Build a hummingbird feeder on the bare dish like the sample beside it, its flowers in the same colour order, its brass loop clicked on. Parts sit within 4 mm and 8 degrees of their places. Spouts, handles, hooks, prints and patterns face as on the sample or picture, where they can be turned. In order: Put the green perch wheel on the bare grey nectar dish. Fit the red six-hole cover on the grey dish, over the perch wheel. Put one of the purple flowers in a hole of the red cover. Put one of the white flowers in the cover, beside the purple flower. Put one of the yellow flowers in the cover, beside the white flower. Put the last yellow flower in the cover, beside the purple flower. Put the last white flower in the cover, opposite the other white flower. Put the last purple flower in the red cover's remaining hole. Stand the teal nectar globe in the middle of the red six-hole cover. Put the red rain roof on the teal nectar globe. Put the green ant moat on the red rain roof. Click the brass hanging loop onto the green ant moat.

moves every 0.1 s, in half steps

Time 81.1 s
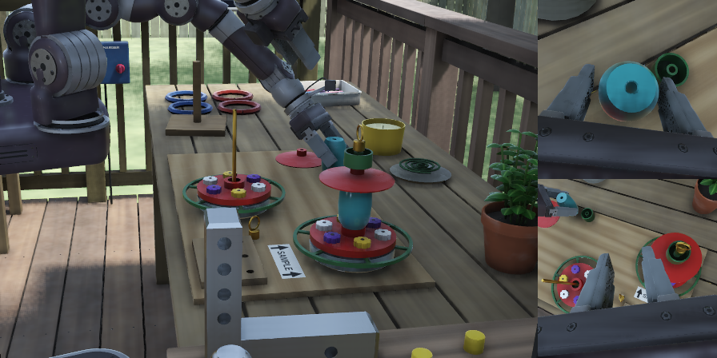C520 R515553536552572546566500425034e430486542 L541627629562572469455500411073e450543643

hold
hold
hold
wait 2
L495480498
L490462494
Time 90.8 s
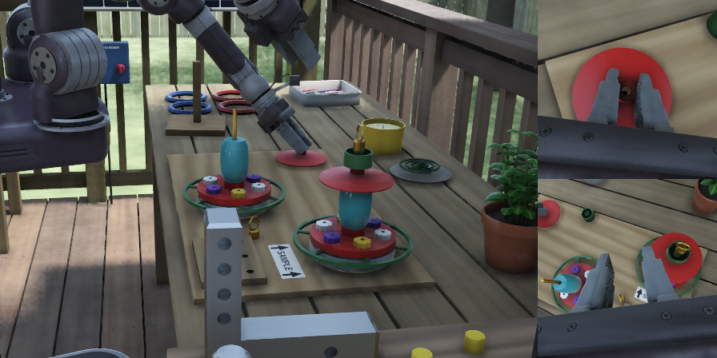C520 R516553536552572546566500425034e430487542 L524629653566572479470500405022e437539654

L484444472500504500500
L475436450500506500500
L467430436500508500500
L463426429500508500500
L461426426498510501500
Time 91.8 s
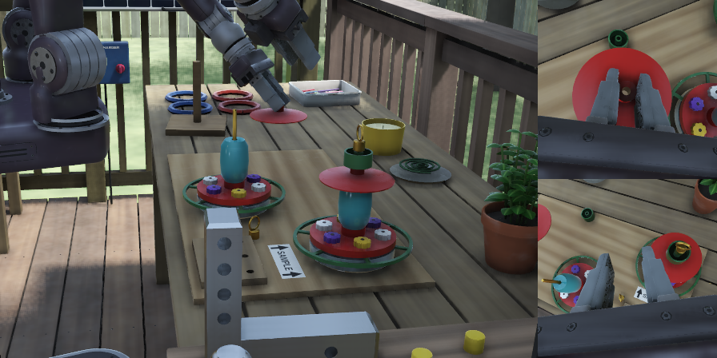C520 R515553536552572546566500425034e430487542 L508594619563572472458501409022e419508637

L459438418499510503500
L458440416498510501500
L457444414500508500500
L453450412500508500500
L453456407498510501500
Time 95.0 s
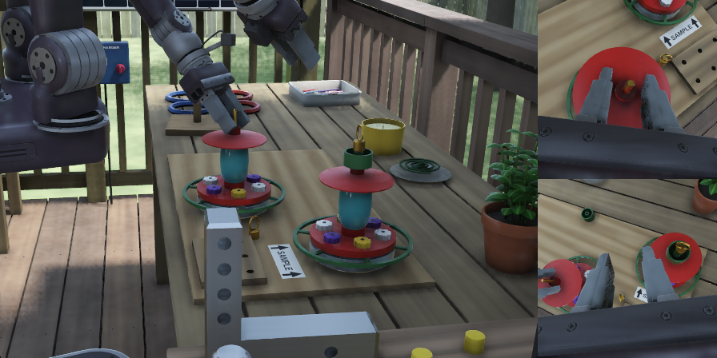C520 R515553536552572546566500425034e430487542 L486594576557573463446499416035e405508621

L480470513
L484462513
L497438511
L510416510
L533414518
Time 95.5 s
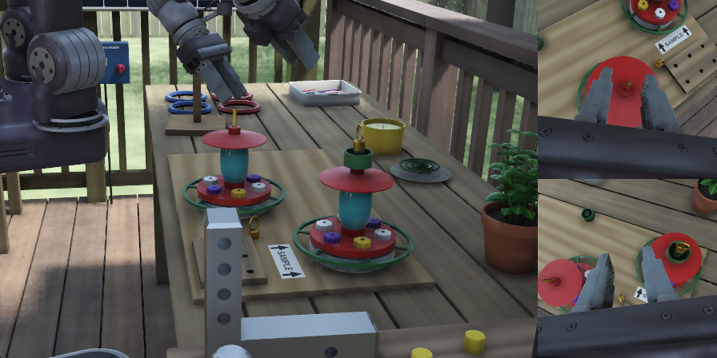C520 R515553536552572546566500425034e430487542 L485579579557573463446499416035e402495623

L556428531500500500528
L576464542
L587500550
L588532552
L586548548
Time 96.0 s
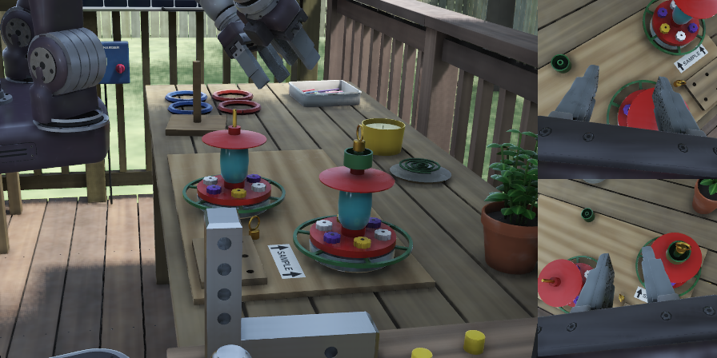C520 R515553536552572546566500425034e430487542 L506577590557573462445499416063e415493626

L582560544
L576566542
L572572540
L570576539
L567578538
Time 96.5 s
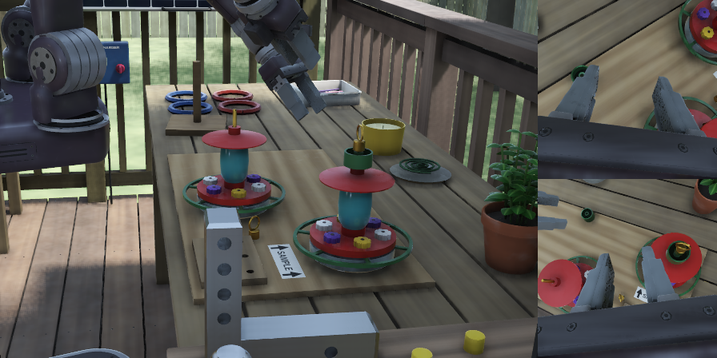C520 R515553536552572546566500425034e430487542 L525595601556573462445499416063e434510629

L566580536
L563582536
L561584535
L553582530
L544578526500500496500
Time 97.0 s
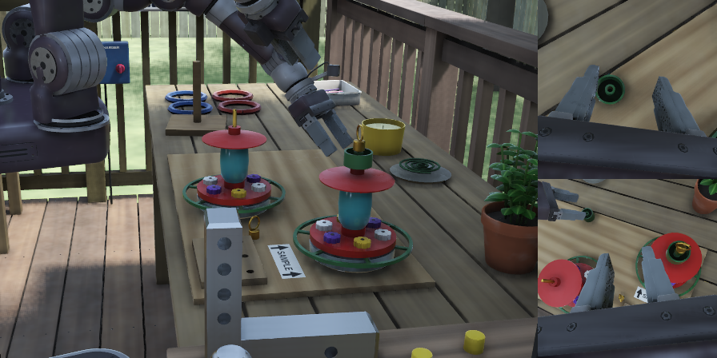C520 R516553536552572546566500425034e430487542 L540617609556573462445499416063e448534634

L530562517
L517544511
L507520505
L502506503
hold
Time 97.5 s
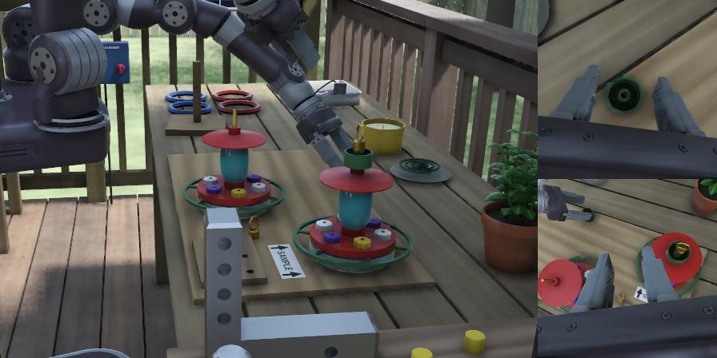C520 R515553536552572546566500425034e430487542 L544625611557572462445500416063e451547635

hold
L497514499
L498530497
L496538497
L498532501500498500500
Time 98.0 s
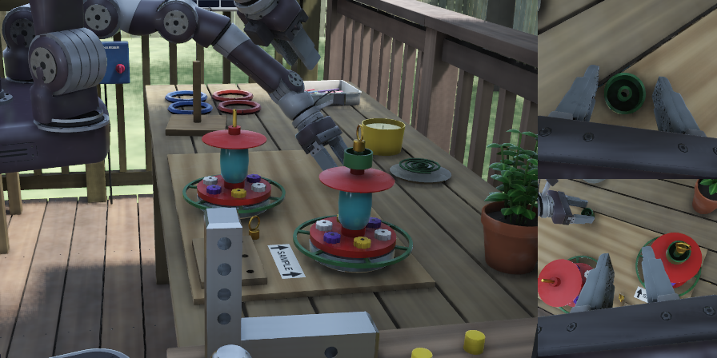C520 R516553536552572546566500425034e430487542 L544631611557573462445499416063e452551635

L498518501
L498504501
hold
L497498502500500500470
hold
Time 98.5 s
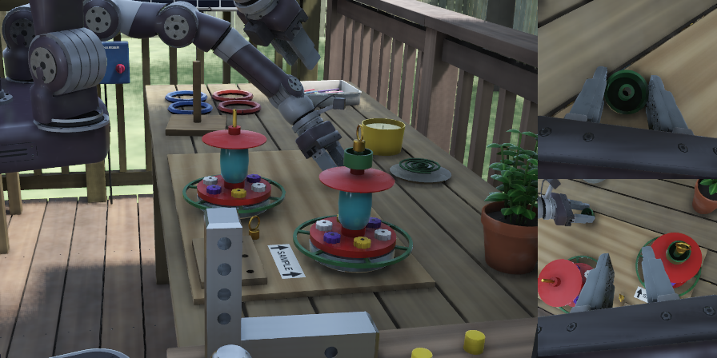C520 R515553536552572546566500425034e430487542 L544633611558573463446500416046e452554635

hold
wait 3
L495480498
L490460494
L471438484
L449428471
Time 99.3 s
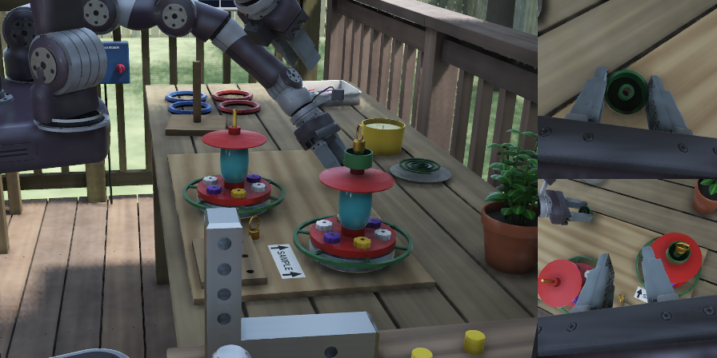C520 R516553536552572546566500425034e430487542 L542626609558572463446500416046e451545634

L436418463
L427418458
L424420458
L423424456
L422426454
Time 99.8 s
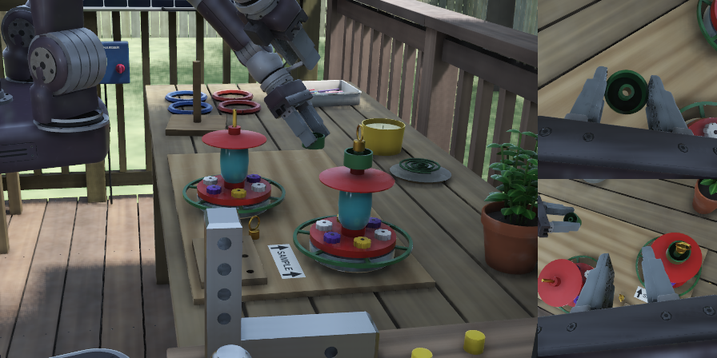C520 R515553536552572546566500425034e430487542 L525606599558572463446500416046e438519628

L421428452
L418428452
L418430452
L415434451
L415438451
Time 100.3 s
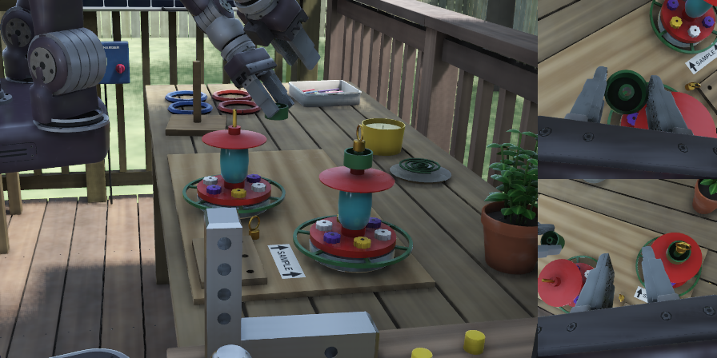C520 R515553536552572546566500425034e430487542 L505588586558572463446500416046e420501623

L417446450
L421458452
L436478463
L454496475
L476504486
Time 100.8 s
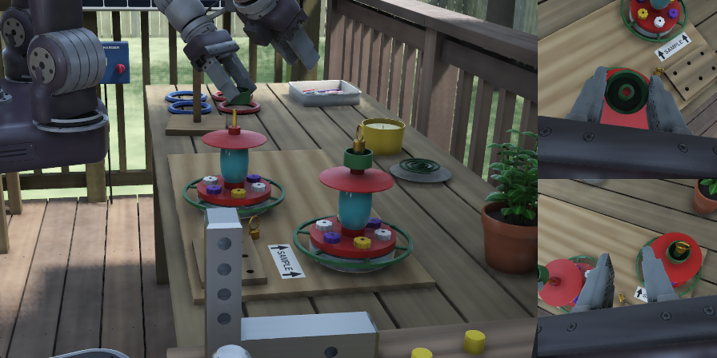C520 R515553536552572546566500425034e430487542 L488579576558573463446500416046e406493621

hold
hold
hold
L497506504499500498500
L497514506
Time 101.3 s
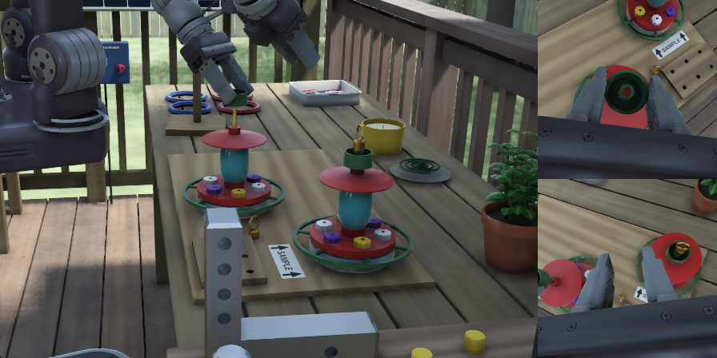C520 R515553536552572546566500425034e430487542 L487580575558573463446500416046e405494621

L498518505
L499520503
L498528501
L498532501
L498532501
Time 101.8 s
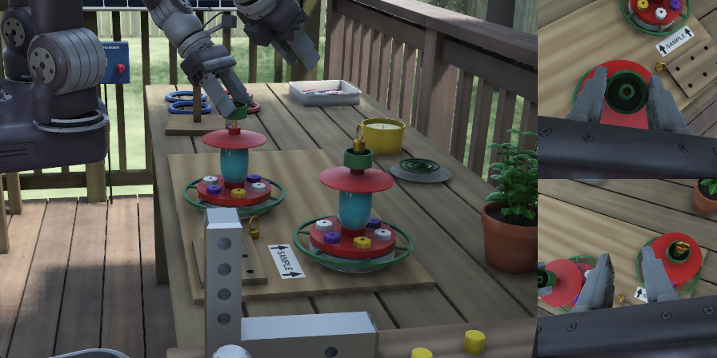C520 R515553536552572546566500425034e430487542 L487587575558572463446500416046e405501621

L497526502500500500513
L497514502
L498504501
hold
hold
hold
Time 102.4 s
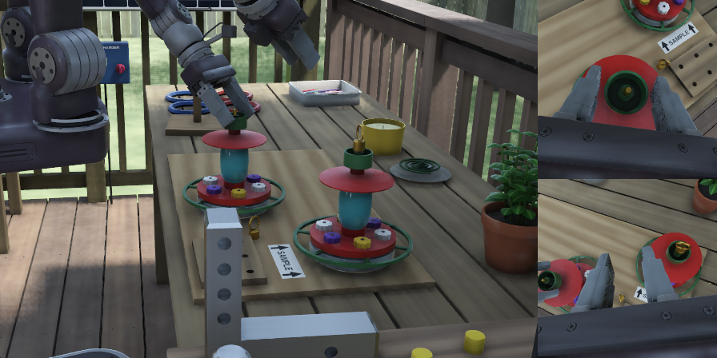C520 R515553536552572546566500425034e430487542 L487591576558572463446500416059e406504621

R493516504 L490490508
R485538506500498500500 L483480511
R476566511500496500500 L480474513
R471588514500496500500 L477472515
R467602514500496500500 L464464522
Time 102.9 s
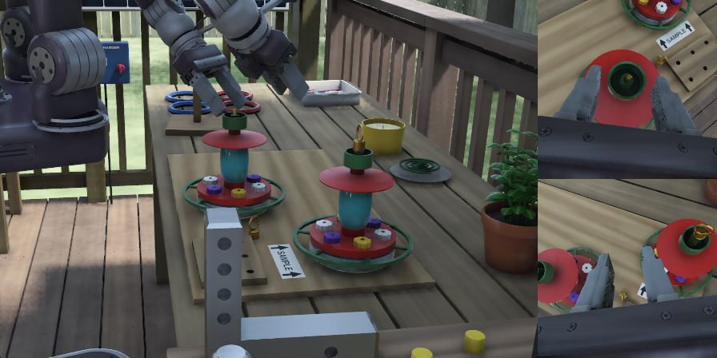C520 R511569538551572548568501427034e431490541 L483586579558572463446500416059e402500623

R467608514500496500500 L449456528
R467610514500494500500 L434456537
R467608514 L425466542
R470598512498496501500e549526464 L431482536
R475588512498496501500e545528466 L441498530e471488514
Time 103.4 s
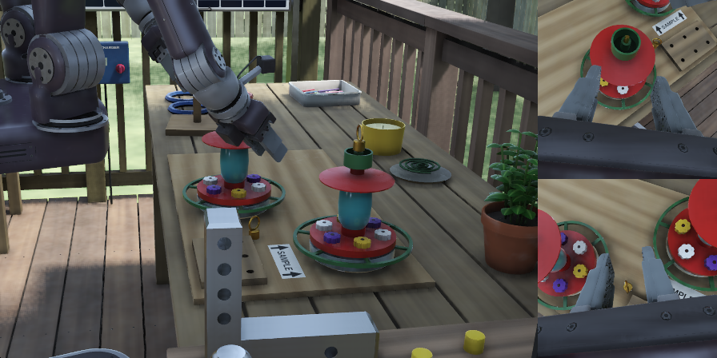C520 R503597541549572550571501430034e440498534 L466577587559572462446500416059e385491631

R478586510498496501500e536544473 L453506526e476476511
R478590510500496500500 L463508523e486478508
R476586511500496500500 L473508517e493486504
R482566508 L486506508e500494500
R487542505 Le502498499
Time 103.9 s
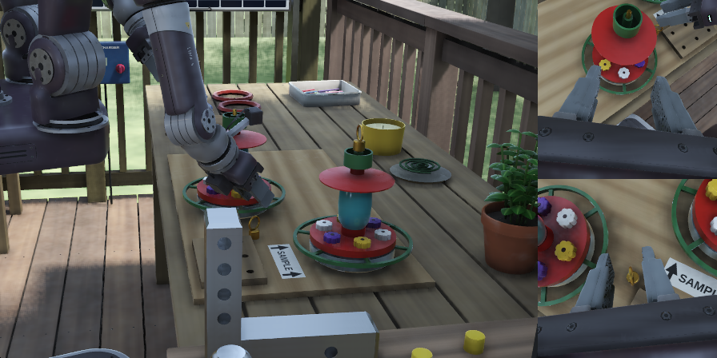C520 R498617543547572552573501432034e449511527 L459579591558572463446500416059e381487633

R493518504 L498500501
hold
hold
hold
hold
R500508500499502498500
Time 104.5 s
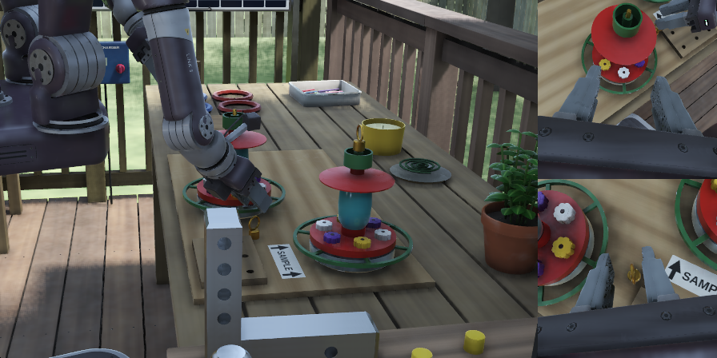C520 R498619543547572551573501432034e450513527 L459579591558573463446500416059e381487633

R502520499499504498500
R502530499
R500536500498502501500
R500532500
R498524501
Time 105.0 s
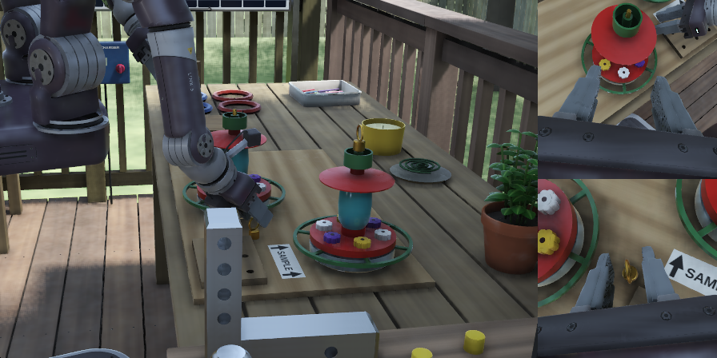C520 R498627543548572550572500430034e452519525 L459579591558573463446500416059e381487633

R497512502
hold
R498498501
R500498500500502500466
hold
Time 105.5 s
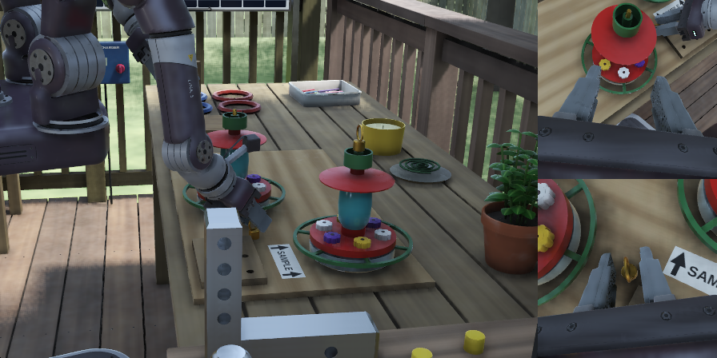C520 R498628543548572550571500430015e453521525 L459579591558573463446500416059e381487633

hold
hold
hold
hold
R499480503500498500500
R498462505500494500500
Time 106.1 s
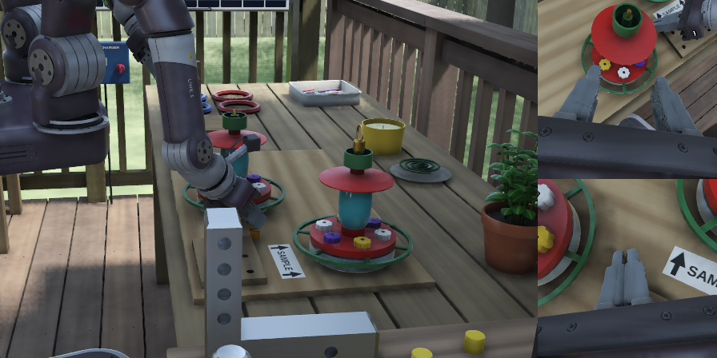C520 R498627543549572550571500430003e453520525 L459579591558573463446500416059e381487633

R499442514499484498500
R498430526500474500500
R500420537500466500500
R498418542502462499500
R497418548502460499500
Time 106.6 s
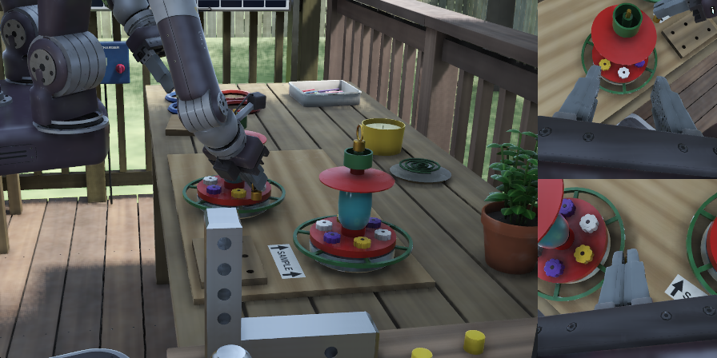C520 R498609549537572559585499448003e449507531 L459579591558573463446500416059e381487633

R495418549503460501500
R493420550501460502500
R491420551501462502500
R489422554502462499500
R485422556502462499500
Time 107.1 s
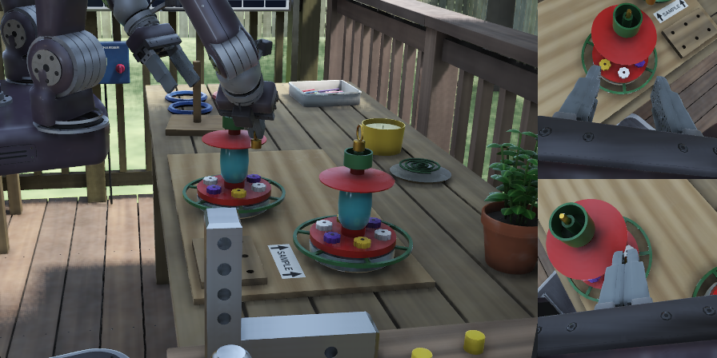C520 R496589562514572567598500479003e445496540 L459579591558573463446500416059e381487633

R479426557502460499500
R473432558503462501500
R465448556503464501500
R457466551503466501500
R460484538501474502500
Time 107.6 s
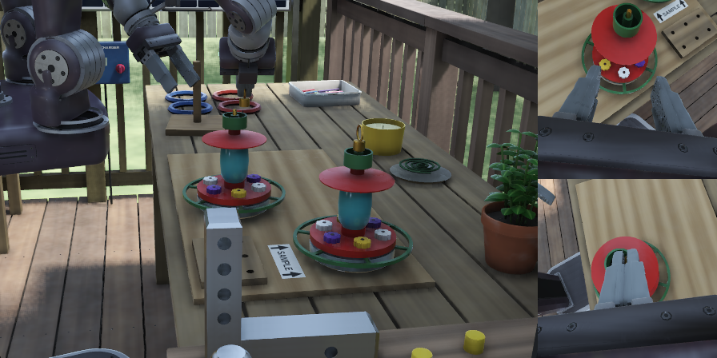C520 R489575576492572569599500512003e440491547 L459579591558573463446500416059e381487633

R469496526500482500500
R482500512
R493500504
hold
hold
hold
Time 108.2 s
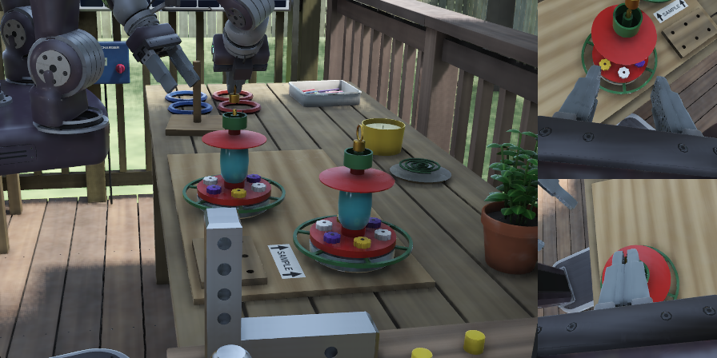C520 R485574579487572568598500519003e439491548 L459579591558573463446500416059e381487633

R499506503501500502500
R500514504
R499516503
R498514501
R498514501
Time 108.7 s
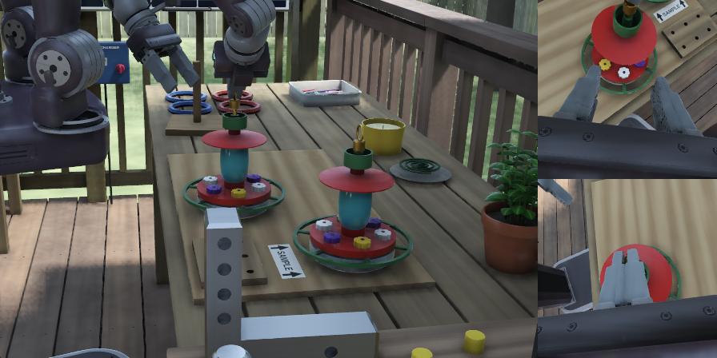C520 R485578580486572568598500519003e441492548 L459579591558573463446500416059e381487633

R498514501
R498514501
R497516502
R496518505
R496524505
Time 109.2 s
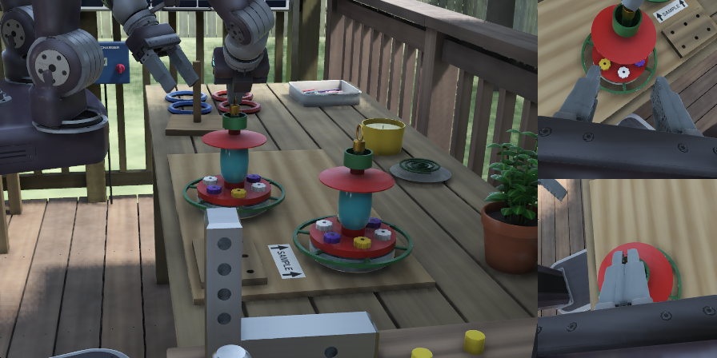C520 R485580580487571569598499519004e442493547 L459579591558572463446500416059e381487633

R496524505
hold
hold
R496514505
R497508504
R497502504
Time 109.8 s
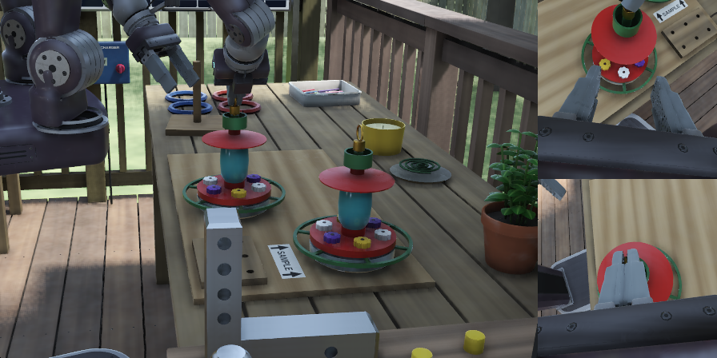C520 R485580580487571569598500519004e443493547 L459579591558572463446500416059e381487633

R499496503
hold
hold
hold
R498498501500500500540
R498500501500500500540
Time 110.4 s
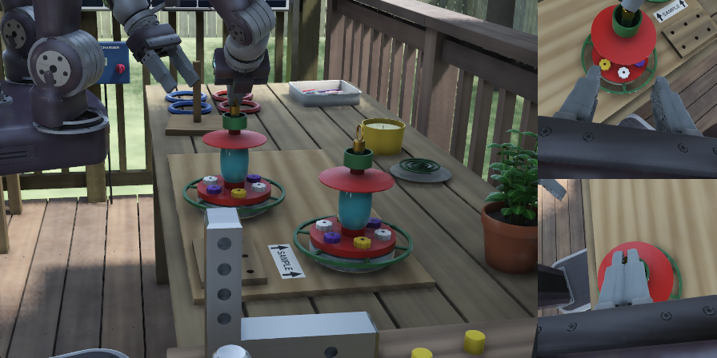C520 R485580580486571569598500519007e442493547 L459579591558573463446500416059e381487633

R498500501500500500540
R499500503500500500511
hold
hold
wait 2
R500486488
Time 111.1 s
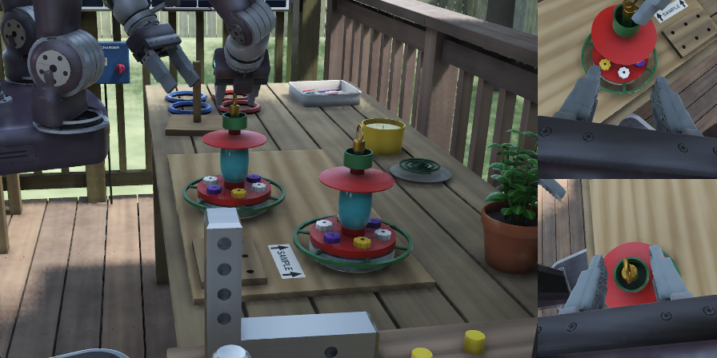C520 R485580580486571569598500519050e443493547 L459579591558573463446500416059e381487633

R503472476
R506454458
R511440446
R512434439
R511438441
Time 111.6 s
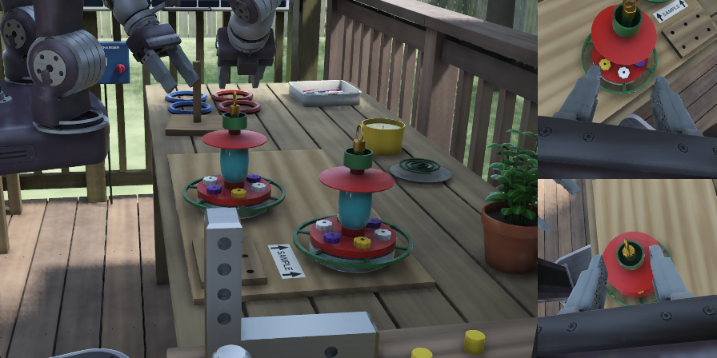C520 R487568569487572569598500519050e439490544 L459579591558573463446500416059e381487633

R509450454
R506466469501498502500
R501484486
R500494496
hold
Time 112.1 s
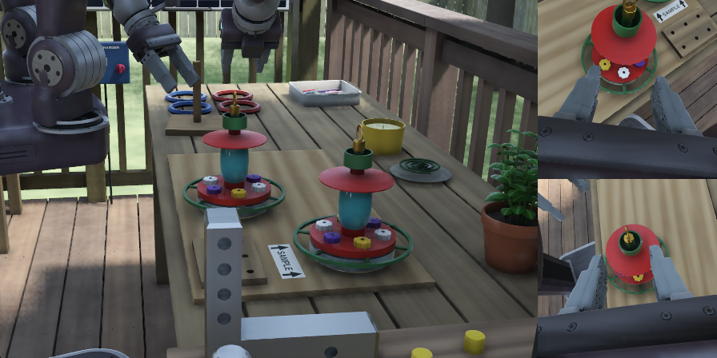C520 R489561561486571569598501520050e440490542 L459579591558573463446500416059e381487633

hold
hold
hold
hold
hold
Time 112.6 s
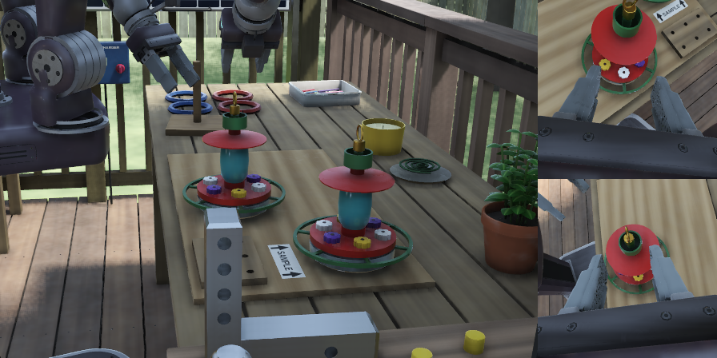C520 R489561561486571569598501520050e440490542 L459579591558573463446500416059e381487633

hold
hold
hold
hold
hold
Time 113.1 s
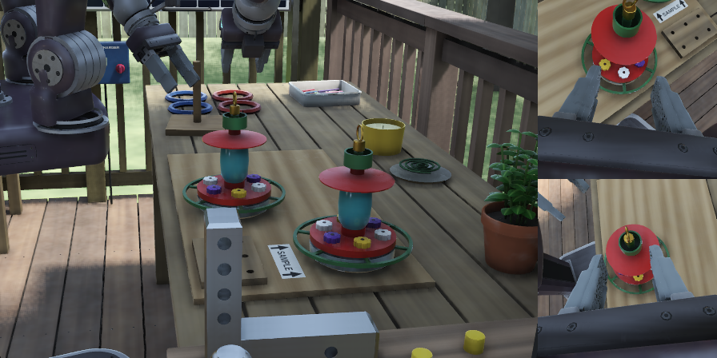C520 R489561561486571569598501520050e440490542 L459579591558573463446500416059e381487633

done
